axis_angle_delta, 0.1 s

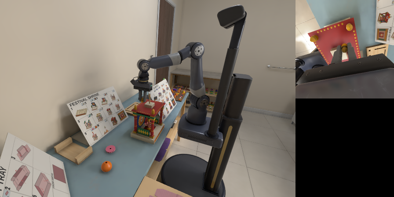R 396 279 270, 1 1 -100, 100 -1 1, 19. Base. Camera 32 1024 632, 37 -84 -39, -91 -41 3

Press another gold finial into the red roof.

position: 1.4 -5.1 0.5; rotation: -0.99 -0.15 -0.04 0.4; gripper: 0.0
base: 0.0 0.0 0.0
